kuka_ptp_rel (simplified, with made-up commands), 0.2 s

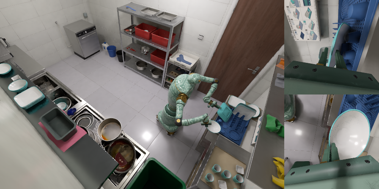R joints 64 77 -39 120 117 -100 137, 479 -350 986, 35 19 -92, 85 34 40, 2. L joints 104 18 -127 115 26 -106 -128, 584 47 941, 98 -15 -12, -8 26 -96, 24. Torso joints 254. Base. Camera 187 -1421 2499, -32 56 -76, 87 50 1

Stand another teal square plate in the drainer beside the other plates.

R: GRIP(0.0)
